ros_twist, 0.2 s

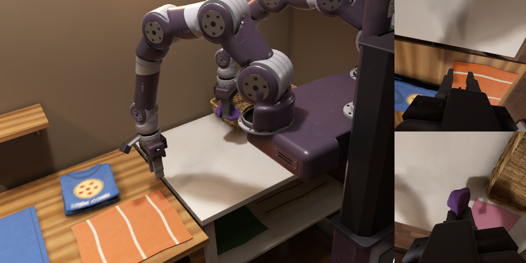R 481 38 143, 5 3 -100, 55 -84 0, 14. L 381 379 100, 0 0 -100, -100 -1 0, 33. Base. Camera -541 664 806, 77 -37 -52, -49 -87 -10

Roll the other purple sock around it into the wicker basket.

right_twist: {linear: {x: 0.125, y: -0.135, z: 0.003}, angular: {x: 0.03, y: -0.03, z: -0.68}}
right_gripper: {position: 0.007}
left_twist: {linear: {x: 0.000, y: 0.000, z: 0.000}, angular: {x: 0.00, y: 0.00, z: 0.00}}
left_gripper: {position: 0.033}
cmd_vel: {linear: {x: 0.000, y: 0.000}, angular: {z: 0.00}}
